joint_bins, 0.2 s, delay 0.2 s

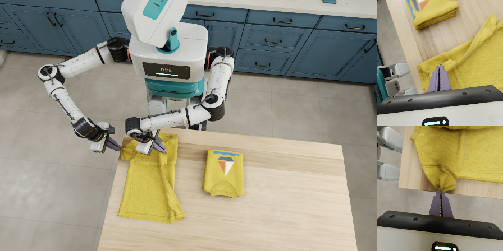R joints 90 58 -90 106 100 -79 -42, 446 -219 31, 0 26 -97, 100 -2 -1, 4. L joints 107 -2 -101 75 104 -101 150, 448 11 94, 0 32 -95, 97 -22 -7, 3. Torso joints 315. Base. Camera 771 170 1155, -40 -5 -92, -11 99 0

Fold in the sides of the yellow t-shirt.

128 128 128 128 128 128 128 2 130 132 130 132 129 128 129 2 128 128 128 128
